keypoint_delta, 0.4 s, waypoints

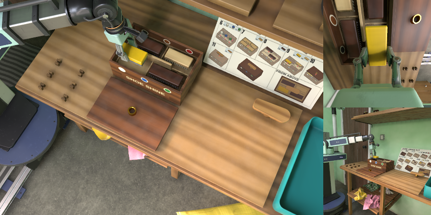R -134 1078 617, 19 98 -10, -46 0 -89, 45. Base. Camera 1236, -2 93 36, 100 2 0

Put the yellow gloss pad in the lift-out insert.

R501515501493501488506501513
